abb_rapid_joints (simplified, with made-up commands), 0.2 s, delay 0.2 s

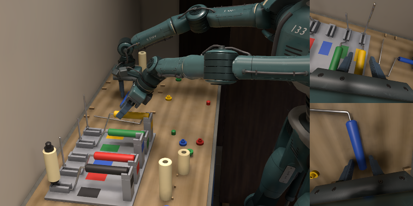R joints 81 36 -114 35 -70 68 -76, 583 -429 26, -1 0 -100, 95 -30 -1, 43. L joints 91 -9 -115 59 -114 49 72, 610 -124 123, 59 -17 -79, -25 -97 2, 48. Torso joints 479. Base. Camera 589 1097 807, -6 -88 -48, -100 8 -2
T_ROB_R: MoveAbsJ [80.7,35.8,-113.6,35.3,-69.8,68.1,-75.7], v10, fine, tool0;
T_ROB_R: g_MoveTo 43.0;
T_ROB_L: MoveAbsJ [90.9,-9.5,-115.0,59.0,-113.9,49.3,72.0], v10, fine, tool0;
T_ROB_L: g_MoveTo 48.0;
Set_torso [479.0];
Set_base [0.0,0.0,0.0];

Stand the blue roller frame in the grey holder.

T_ROB_R: MoveAbsJ [80.7,36.1,-113.8,36.2,-70.2,67.3,-75.1], v20, fine, tool0;
T_ROB_R: g_MoveTo 0.0;
T_ROB_L: MoveAbsJ [95.2,-8.1,-114.0,64.1,-112.1,59.4,80.3], v150, fine, tool0;
